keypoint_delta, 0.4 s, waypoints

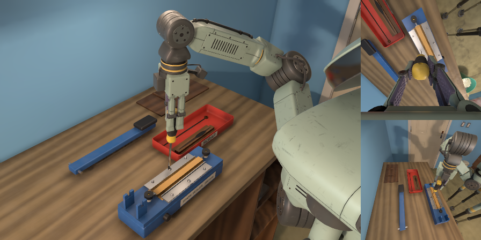R 0 549 786, 0 100 0, 36 0 -93, 31. Base. Camera 793, 2 57 82, 100 -4 0

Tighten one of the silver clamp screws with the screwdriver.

R501505501483500476515500523 B500500500
